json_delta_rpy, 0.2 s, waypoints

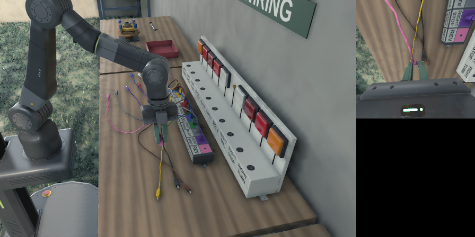R 516 -281 934, 0 -17 -99, 100 4 0, 13. Base. Camera 407 -982 1520, 19 79 -58, 97 -23 0

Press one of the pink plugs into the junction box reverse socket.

{"arm": {"position": {"x": 53.5, "y": 18.5, "z": 10.9}, "rotation": {"roll": 11.7, "pitch": 0.3, "yaw": 0.5}, "grip": 0.00}}
